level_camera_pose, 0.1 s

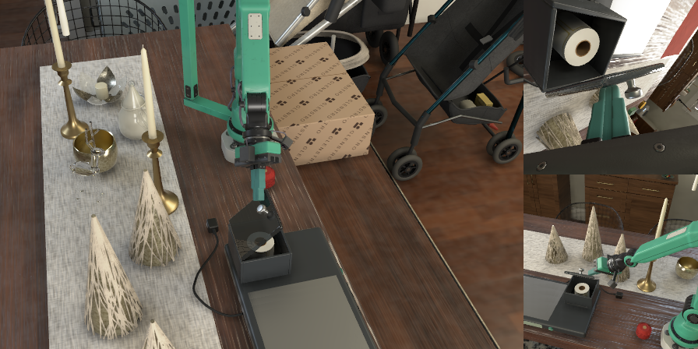R 19 1053 1115, 4 65 -75, 70 -56 -45, 0. Camera 1264, 2 66 75, 100 -3 0
R505763529504565425570444455000

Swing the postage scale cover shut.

R512773531509566426573445459000
